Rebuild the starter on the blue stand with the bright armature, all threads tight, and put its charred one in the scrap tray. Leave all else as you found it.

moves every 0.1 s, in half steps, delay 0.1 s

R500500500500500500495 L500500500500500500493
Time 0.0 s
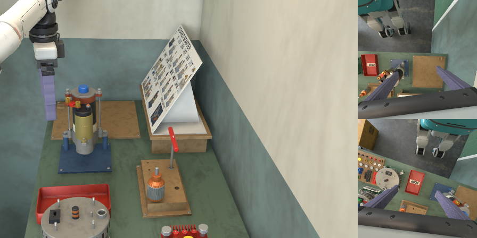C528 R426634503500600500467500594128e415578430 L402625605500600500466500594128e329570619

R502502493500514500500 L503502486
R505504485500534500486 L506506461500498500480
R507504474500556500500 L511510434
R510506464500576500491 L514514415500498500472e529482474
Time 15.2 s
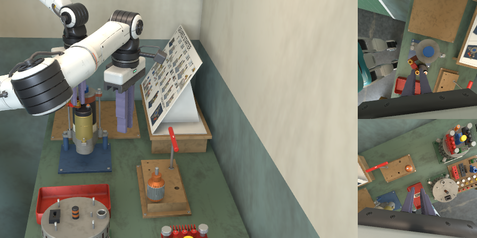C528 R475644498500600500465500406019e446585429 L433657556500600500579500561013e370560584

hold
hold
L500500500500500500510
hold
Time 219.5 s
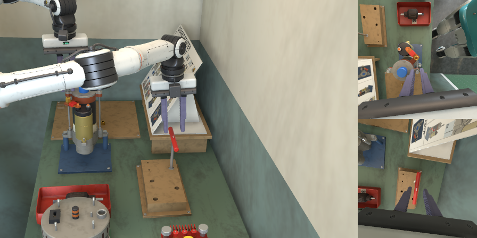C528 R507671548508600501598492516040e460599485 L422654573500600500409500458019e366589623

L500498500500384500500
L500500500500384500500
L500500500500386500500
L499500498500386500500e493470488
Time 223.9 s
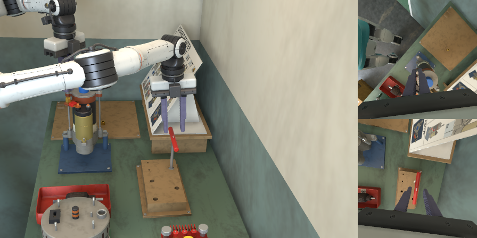C528 R507671548508600501598492516040e460599485 L422654573500600500551500586009e369600624

L500500500500500500510
hold
hold
hold
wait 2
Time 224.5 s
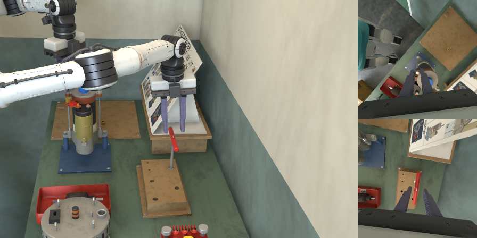C528 R507671548508600501598492516040e460599485 L422654573500600500551500586019e369600624

L500500500500492500500
L500500500500450500500
L500500500500408500500e496484500
L500500500500388500500
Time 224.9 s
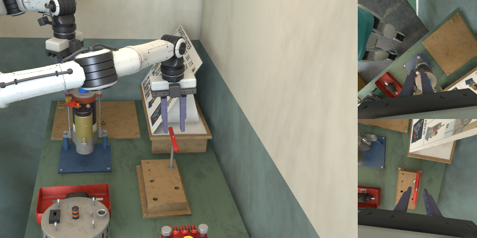C528 R507671548508600501598492516040e460599485 L422654573500600500528500596019e369600624

L500500500500384500500
L500500500500386500500
L500500500500386500500e495480498
L500500500500384500500
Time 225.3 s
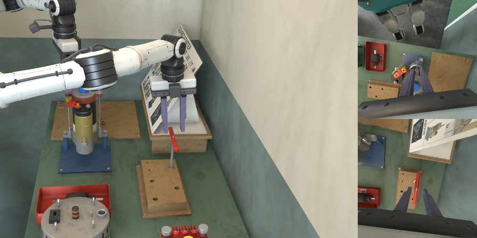C528 R507671548508600501598492516040e460599485 L422654573500600500445500584019e368596624

L498500501500384500500
L500500500500384500500
L500500500500386500500e494478496
L500500500500386500500
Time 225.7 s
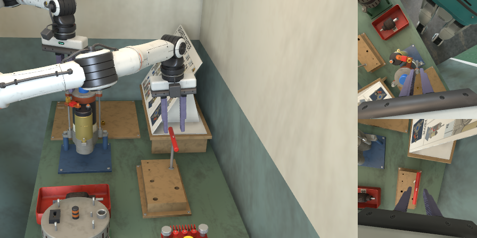C528 R507671548508600501598492516040e460599485 L422654573500600500401500511019e367592623

L500498500500384500500
L500500500500384500500
L500500500500386500500e493476494
L500500500500386500500
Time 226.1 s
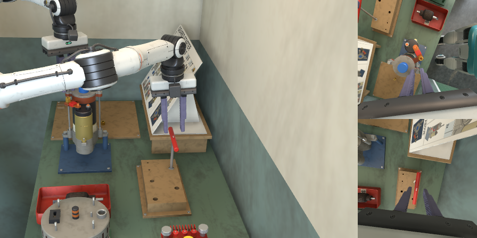C528 R507671548508600501598492516040e460599485 L422654573499600500428500431019e366588622

L500500500500384500500
L500500500500384500500
L500500500502386499500e493470488
L500500500502386499500
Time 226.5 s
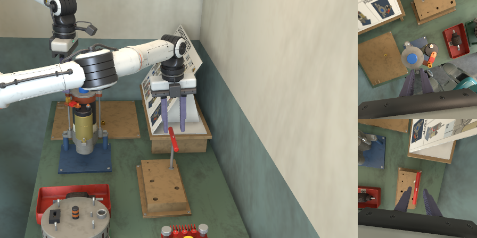C528 R507671548508600501598492516040e460599485 L422654573499600500506500400019e364583621

L499500498500384500500
L500500500500384500500
L500500500500386500500
L500498500500386500500e492466479
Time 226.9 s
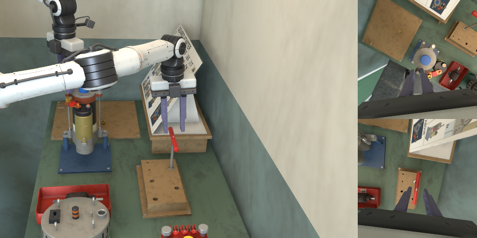C528 R507671548508600501598492516040e460599485 L422654573500600500580500441019e363577618

L500498500500392500481
L500500500500432500500
hold
hold
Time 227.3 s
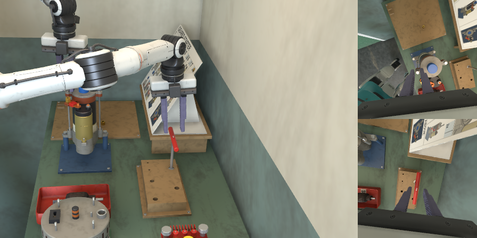C528 R507671548508600501598492516040e460599485 L422654573500600500600500499013e361571614

hold
hold
L500500500501508502500
L500500500500548500500
L500500500500592500500
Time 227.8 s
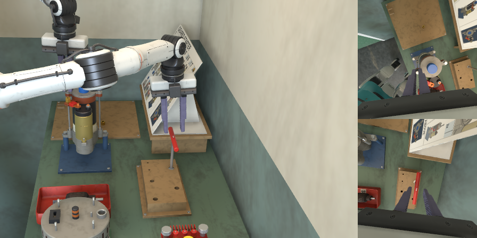C528 R507671548508600501598492516040e460599485 L422654573500600500600500497009e361571614

L498500501500612500500
L498500501500614500500
L498500501500614500500
L498500501500614500500e505524513
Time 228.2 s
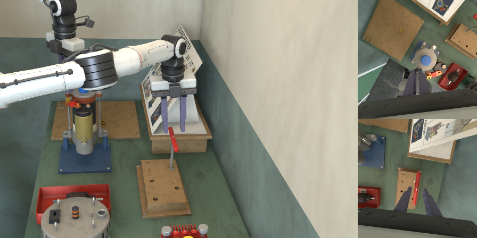C528 R507671548508600501598492516040e460599485 L422654573500600500569500428009e363577618

L498500501498614501500
L498500501498616501500
L498500501500616500500
L498500501500614500500e505520507
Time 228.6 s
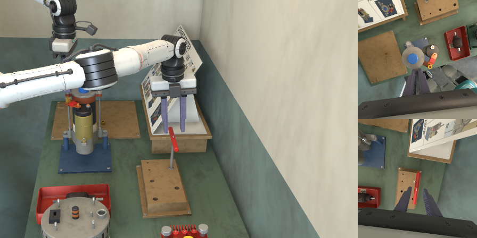C528 R507671548508600501598492516040e460599485 L422654573500600500490500401009e364583621

L498500501500614500500
L498500501500616500500
L498500501498616501500
L498500501498616501500
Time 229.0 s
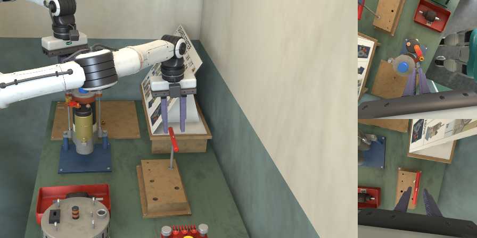C528 R507671548508600501598492516040e460599485 L422654573500600500417500444009e366588623

L498500501500614500500e505516502
L498500501500614500500
L500500500500616500500
L500500500500616500500
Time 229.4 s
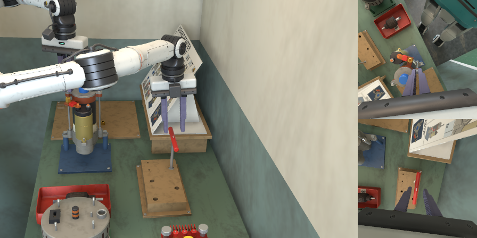C528 R507671548508600501598492516040e460599485 L422654573500600500404500527009e367593624

L500500500500614500500
L500500500500614500500e503510501
L500500500500616500500
L500500500500616500500
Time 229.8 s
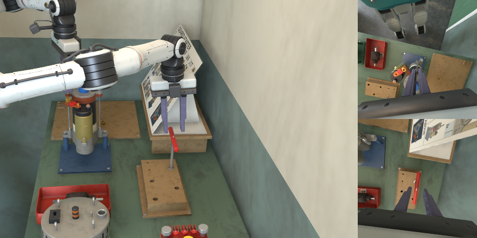C528 R507671548508600501598492516040e460599485 L422654573500600500459500591009e368597624

L500500500500616500500
L500500500500608500500
L500500500500566500500
L500500500500522500500
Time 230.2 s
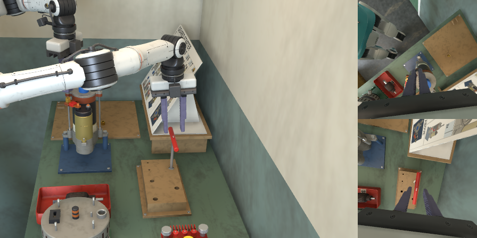C528 R507671548508600501598492516040e460599485 L422654573500600500542500591009e369600624

L500500500500504500500
hold
hold
L500500500500500500510
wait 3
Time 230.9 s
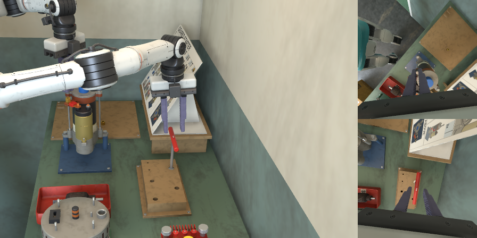C528 R507671548508600501598492516040e460599485 L422655573500600500551500586009e369601624

hold
hold
L500500500500492500500
L500500500500452500500
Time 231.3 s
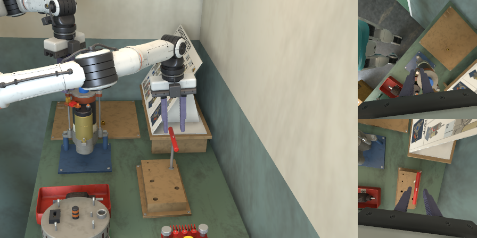C528 R507671548508600501598492516040e460599485 L422655573500600500551500586019e369601624

L500500500500408500500e496482500
L500498500500388500500
L498500501500384500500
L500500500500384500500
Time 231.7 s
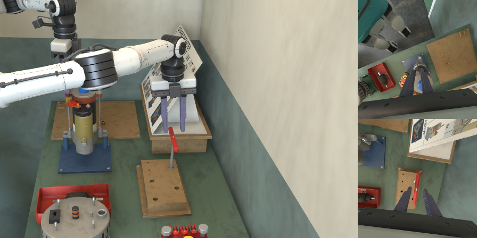C528 R507671548508600501598492516040e460599485 L422654573500600500496500600019e368598624

L500500500500386500500
L500500500500386500500e495480498
L500500500500384500500
L500500500500384500500
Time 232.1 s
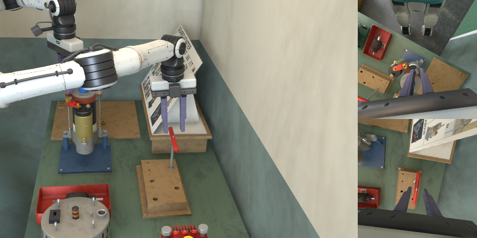C528 R507671548508600501598492516040e460599485 L422655573500600500421500561019e367594624

L500500500500386500500
L500500500500386500500e492478497
L500500500500384500500
L500498500500384500500
